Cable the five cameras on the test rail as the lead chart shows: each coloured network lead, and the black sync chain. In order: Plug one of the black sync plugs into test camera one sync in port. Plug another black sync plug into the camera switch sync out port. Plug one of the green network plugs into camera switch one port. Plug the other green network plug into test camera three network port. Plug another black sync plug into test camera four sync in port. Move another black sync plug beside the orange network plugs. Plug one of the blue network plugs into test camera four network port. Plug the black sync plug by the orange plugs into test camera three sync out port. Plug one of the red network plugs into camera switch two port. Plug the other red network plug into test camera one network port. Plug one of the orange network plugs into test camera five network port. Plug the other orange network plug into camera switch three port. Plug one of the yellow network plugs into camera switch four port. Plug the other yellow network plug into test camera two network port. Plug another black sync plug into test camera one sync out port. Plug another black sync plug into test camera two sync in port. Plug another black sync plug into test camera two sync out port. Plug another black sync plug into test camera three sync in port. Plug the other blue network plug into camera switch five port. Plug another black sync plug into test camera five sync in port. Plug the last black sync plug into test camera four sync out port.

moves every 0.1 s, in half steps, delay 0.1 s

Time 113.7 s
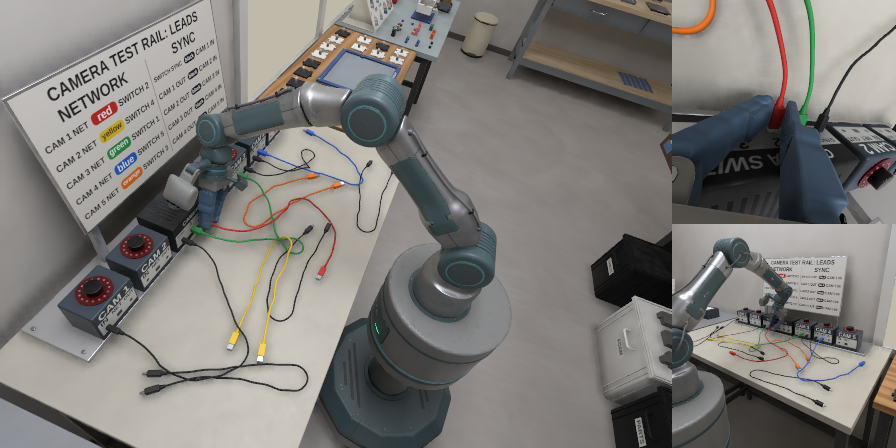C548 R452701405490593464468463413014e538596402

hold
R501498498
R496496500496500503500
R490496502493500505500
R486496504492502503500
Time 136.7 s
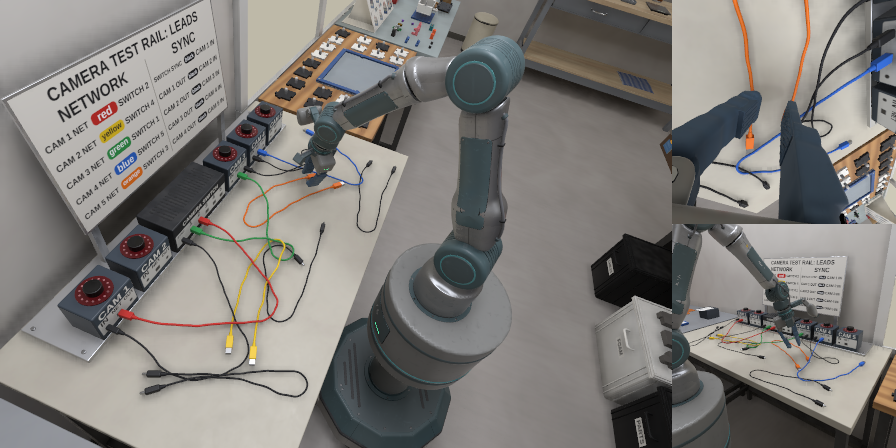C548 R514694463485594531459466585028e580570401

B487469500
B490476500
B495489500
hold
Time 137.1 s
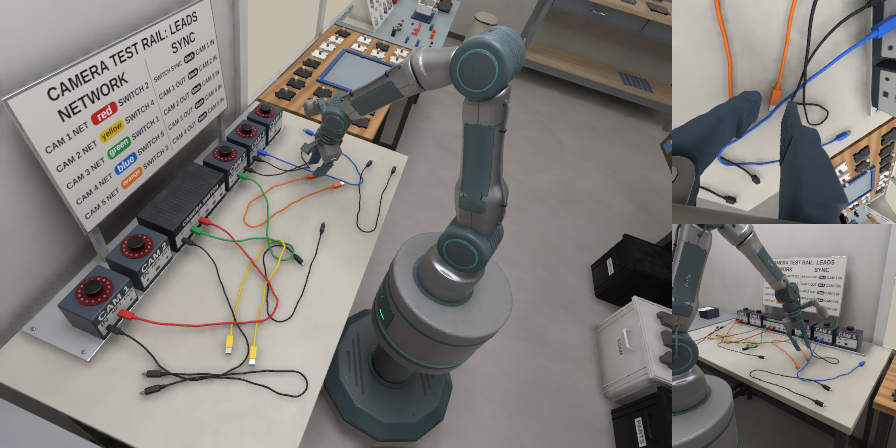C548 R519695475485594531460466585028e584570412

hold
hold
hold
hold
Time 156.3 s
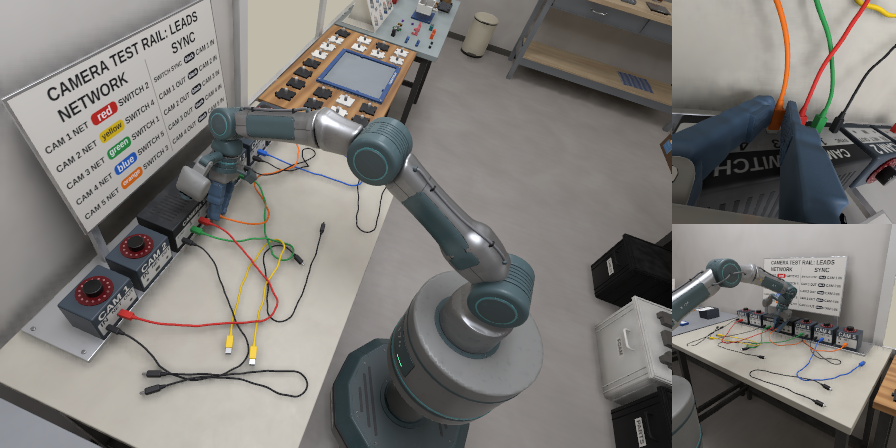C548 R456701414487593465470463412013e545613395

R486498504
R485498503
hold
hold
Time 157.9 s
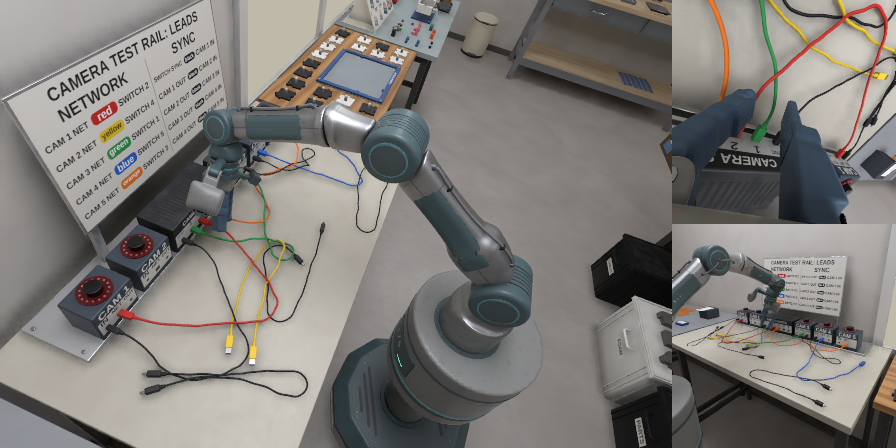C548 R465691394499593464502464407034e549602386

R549500402501426498500
R546498404501426498500
R545500406501428498500
R546500409501428498500
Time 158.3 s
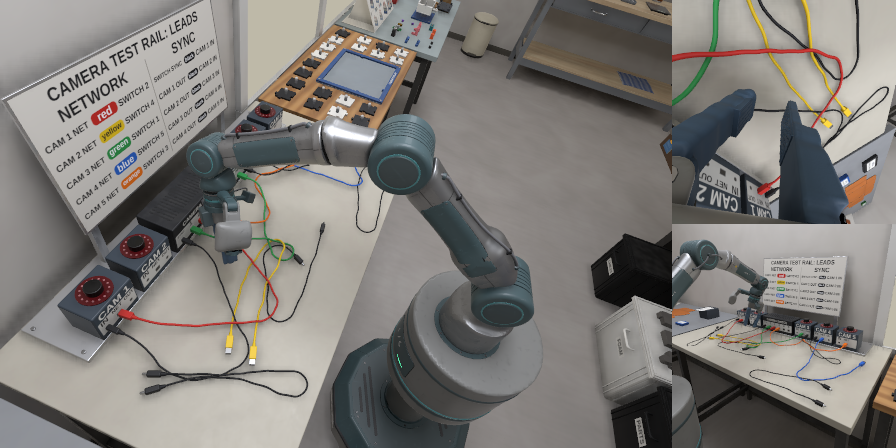C548 R475692372518594470551465421034e550597374

R546500409501428498500
R545500406500428500500
R546500400500428500500
R549500395500430500500
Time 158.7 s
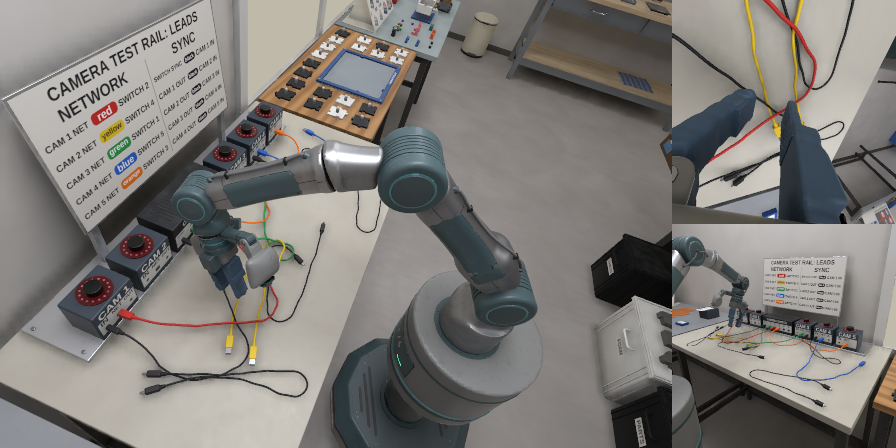C548 R484692352531594485585466460034e551594360

R549508399500440500500
R545516411500452500500
R533530438500468500500
R521536468500484500500
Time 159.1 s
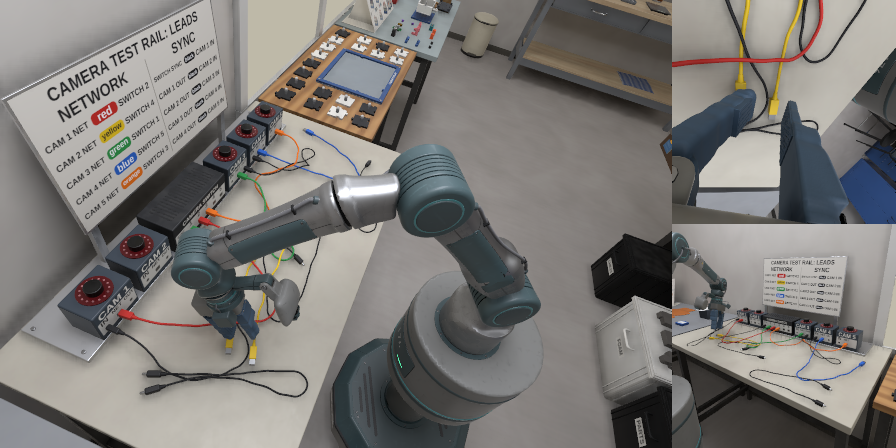C548 R493696332534594499594466498034e555591346

R510524489
hold
hold
hold
hold
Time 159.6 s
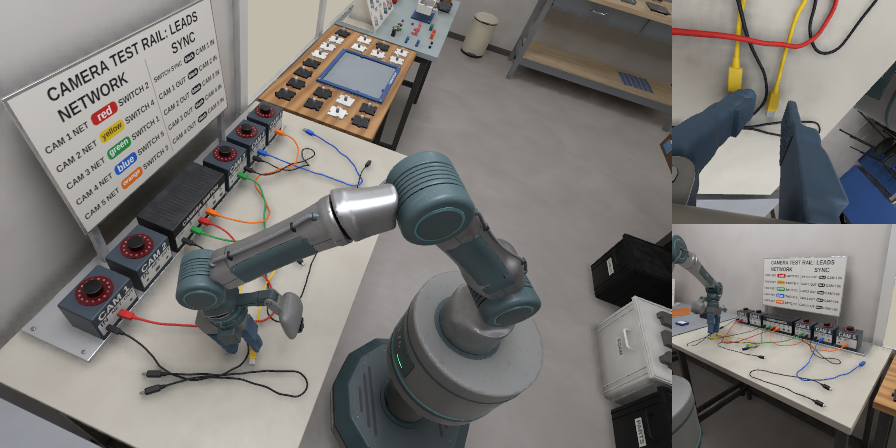C548 R495700329534594501594466502034e554591343

R505512503500496500484
R506526505500494500500
R508530506500494500500
R506526505
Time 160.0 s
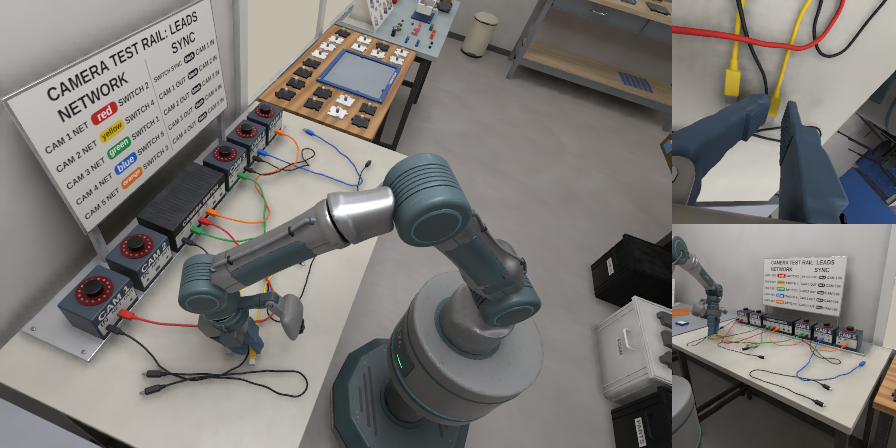C548 R496704330534594502594466505018e553592343

R507520504
R505514503
R506510501
R504508500
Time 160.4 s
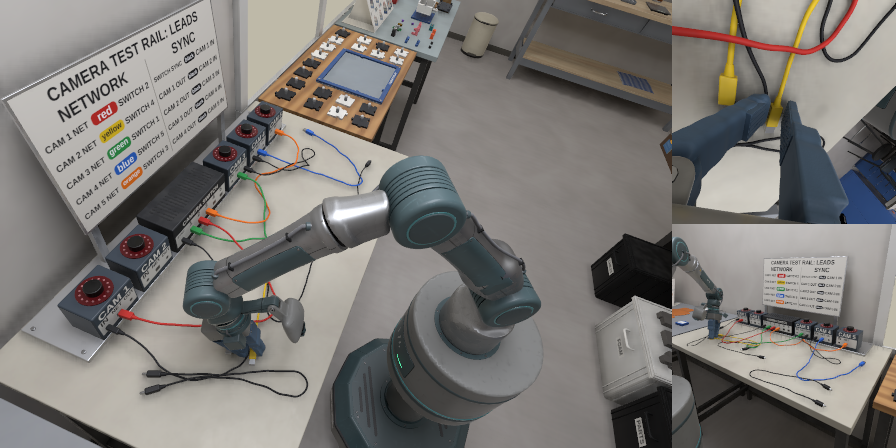C548 R497708330534594502594466506018e552594343

R502506501
R502508501
hold
hold
R502506501499500511500
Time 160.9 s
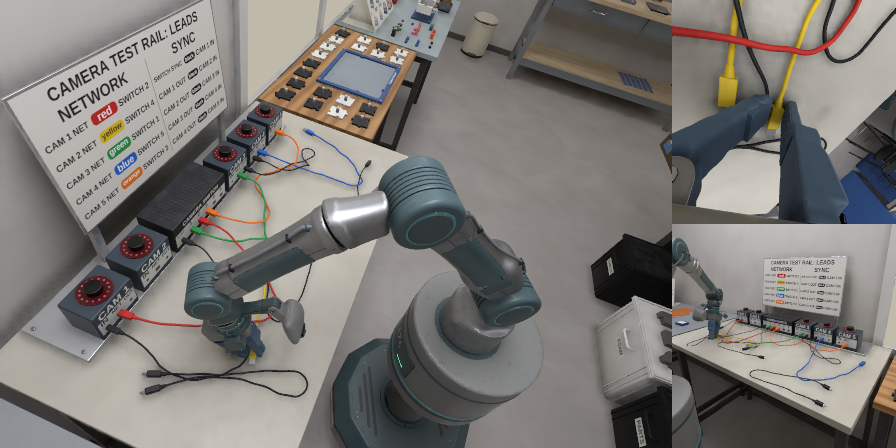C548 R497709330533594502594467506016e552594342

R502504501498500521500
R504502500498500517500
R502504501500500504500
R500504500502500492500
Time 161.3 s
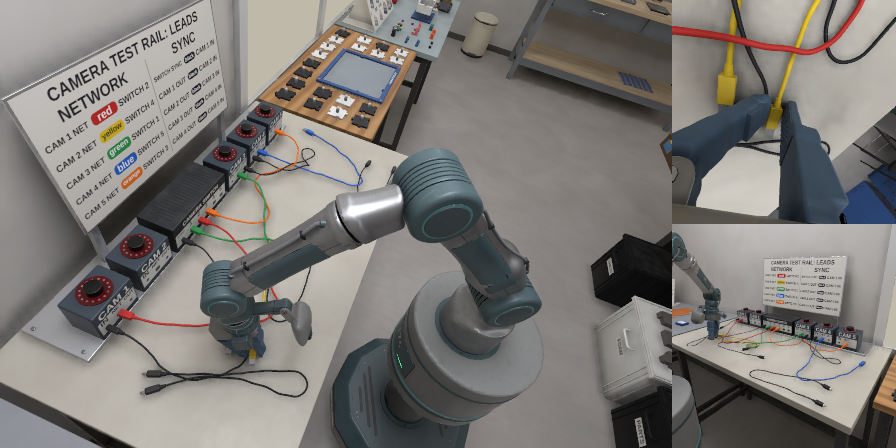C548 R497710330523597501597477506017e556590343

R502502501501500485483
R504504500500500487500
hold
R504506500500500496500
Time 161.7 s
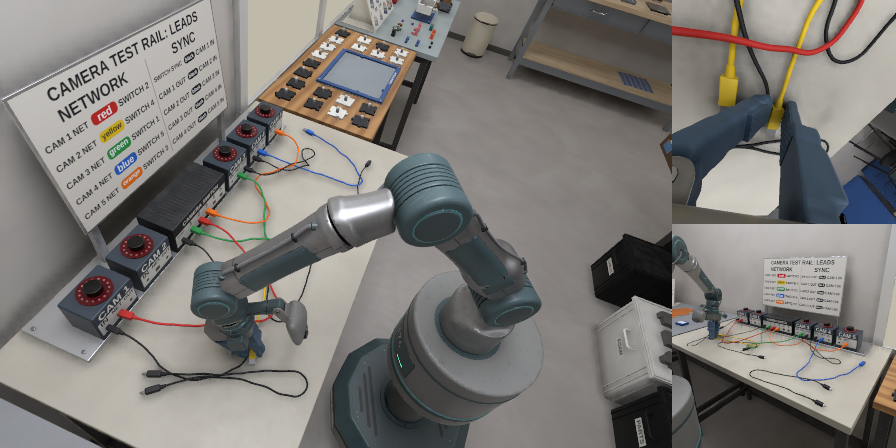C548 R496710330530595502595470506015e553593343

R504504500
hold
hold
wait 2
R508492497
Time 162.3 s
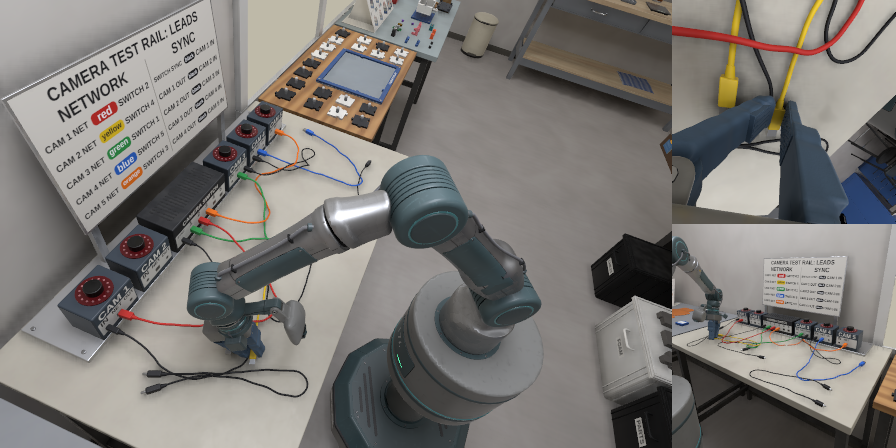C548 R496710330532595502595468506013e553593342

R510482494
R516482490
R520492488
R516502490
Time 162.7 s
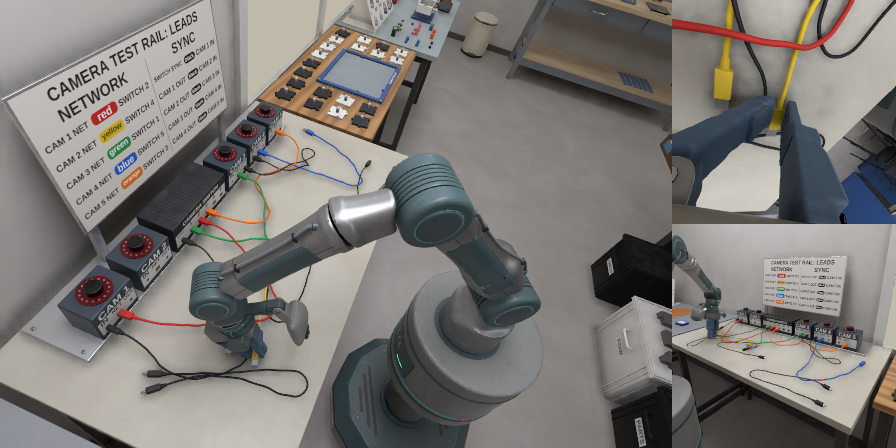C548 R498708329532595502595468506013e555591342

R510508494
R505508498
R504504500500500500510
R502500501500500500506
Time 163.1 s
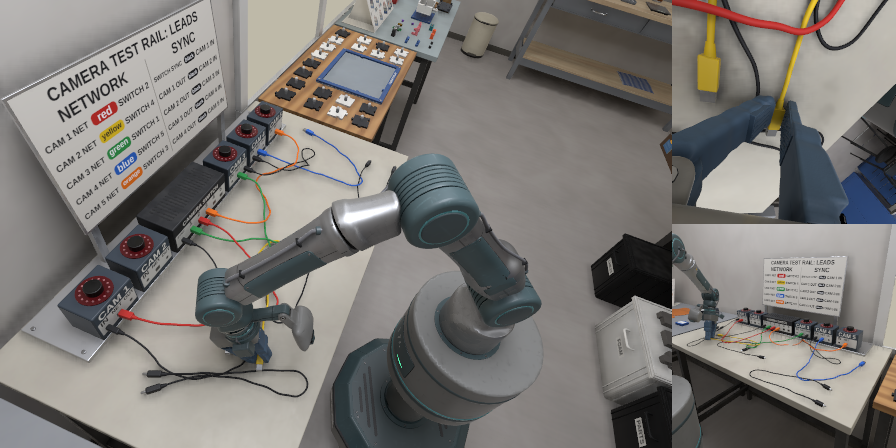C548 R501709327532595502595468506013e555591341

hold
hold
hold
R504500500
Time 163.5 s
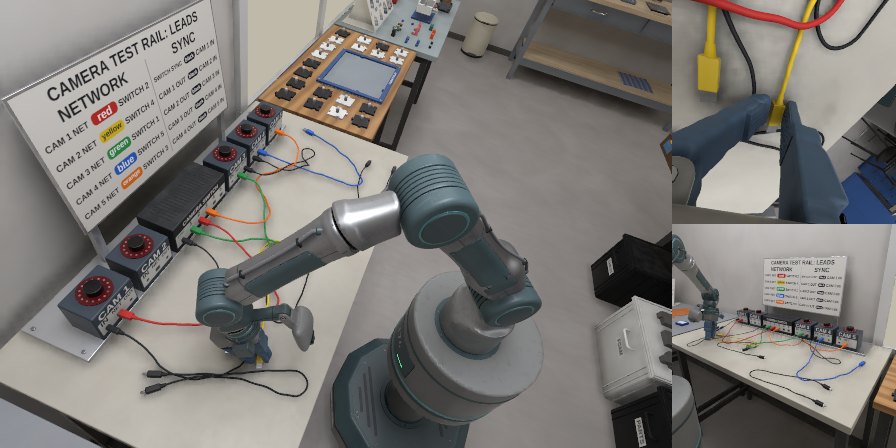C548 R500709327532595502595468506018e555591341

R506500501
hold
hold
R500500500
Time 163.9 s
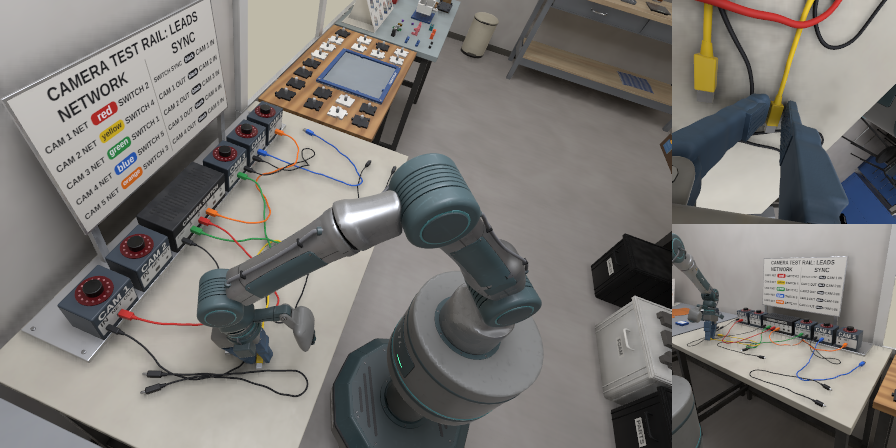C548 R501709327532595502595468506018e555591341

R497502501500500500482
hold
R502502501
hold
